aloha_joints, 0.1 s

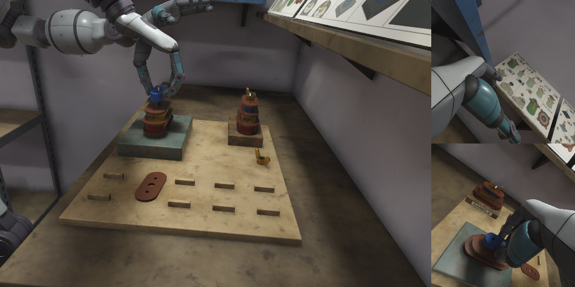R joints 101 8 -113 119 43 -91 120, 495 159 155, 3 -3 -100, 100 -4 3, 22, tips 21 37 153, 31 78 154, 6 80 154. L joints -18 39 16 125 64 11 54, 534 388 322, 73 -68 8, -62 -71 -34, 119, tips 21 13 152, 30 -130 154, 6 -130 154. Torso joints 541. Camera 651 -528 350, -1 90 -43, 100 5 7
[-0.314, 0.686, 0.283, 2.189, 1.112, 0.185, 0.941, 1.00, 0.021, 0.013, 0.152, 0.030, -0.130, 0.154, 0.006, -0.130, 0.154, 1.766, 0.140, -1.965, 2.071, 0.758, -1.593, 2.101, 0.18, 0.021, 0.037, 0.153, 0.031, 0.078, 0.154, 0.006, 0.080, 0.154, 0.541]

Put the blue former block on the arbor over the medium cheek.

[-0.314, 0.687, 0.282, 2.188, 1.112, 0.185, 0.942, 1.00, 0.021, 0.013, 0.152, 0.030, -0.130, 0.154, 0.006, -0.130, 0.154, 1.761, 0.140, -1.968, 2.068, 0.752, -1.591, 2.102, 0.06, 0.025, 0.072, 0.139, 0.029, 0.054, 0.145, 0.006, 0.067, 0.149, 0.541]
